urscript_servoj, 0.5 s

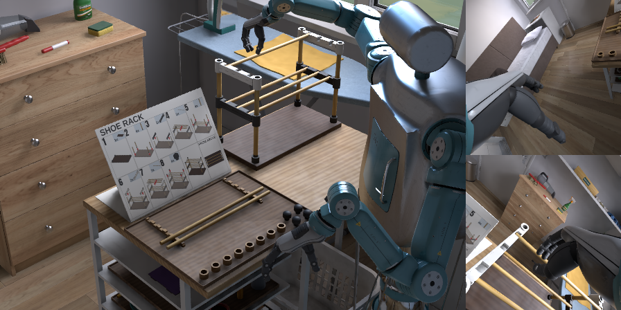R joints 88 102 -65 105 65 -88 55, 346 -625 382, 0 -1 -100, 57 -82 1, 20, tips 14 30 124, 23 64 126, 7 64 125. L joints 22 28 3 127 28 -106 15, 443 310 234, 0 0 -100, -100 0 0, 96, tips 15 12 123, 21 -106 124, 4 -106 125. Torso joints 390. Base. Camera 811 1601 1362, -15 -84 -52, -98 17 0
servoj([1.5407, 1.7771, -1.1318, 1.8410, 1.1286, -1.5400, 0.9616]) # right
rq_move(203) # right
set_thumb([0.014, 0.030, 0.124]) # right
set_index([0.023, 0.064, 0.126]) # right
set_middle([0.007, 0.064, 0.125]) # right
servoj([0.3864, 0.4852, 0.0535, 2.2252, 0.4953, -1.8470, 0.2583]) # left
rq_move(0) # left
set_thumb([0.015, 0.012, 0.123]) # left
set_index([0.021, -0.106, 0.124]) # left
set_middle([0.004, -0.106, 0.125]) # left
set_torso([0.390])
set_base([0.000, 0.000, 0.0000])

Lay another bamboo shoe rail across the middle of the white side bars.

servoj([1.4753, 1.4780, -1.1020, 1.9671, 1.0248, -1.7268, 1.2935]) # right
rq_move(202) # right
set_thumb([0.015, 0.029, 0.124]) # right
set_middle([0.006, 0.064, 0.125]) # right
set_base([0.000, 0.000, -0.0001])
